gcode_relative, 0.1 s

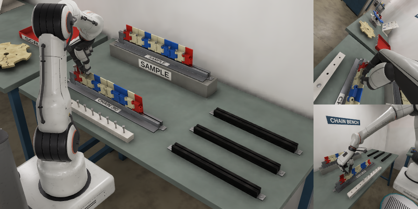R 510 399 121, 15 -8 -99, 11 99 -7, 0, tips 22 50 177, 23 77 179, 9 64 89, -14 61 79, -31 59 72. Base. Camera -471 -874 1097, 60 53 -60, 65 -76 -2

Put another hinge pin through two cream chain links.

G91 G1 X0.7 Y-0.2 Z-1.8 A0.4 B0.5 C0.0 S0.0
